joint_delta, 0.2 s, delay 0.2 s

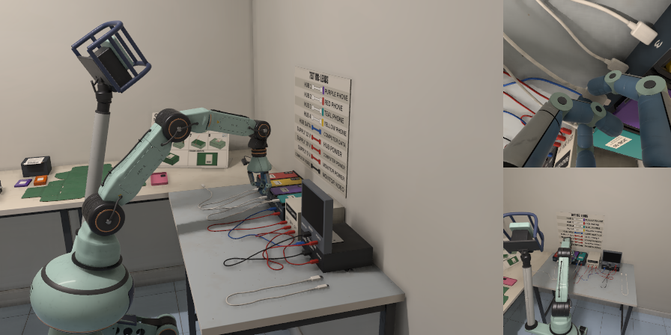R joints -18 25 69 -9 76 22, 551 140 73, -1 -9 -100, 100 -4 -1, 19, tips 0 28 102, 12 3 133, -12 3 132. Torso joints 74. Base. Camera 133 -1500 710, 22 93 -30, 97 -24 -2

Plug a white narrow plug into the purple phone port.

R491523481488502517485t500500500i489500494m510499495 B500500500
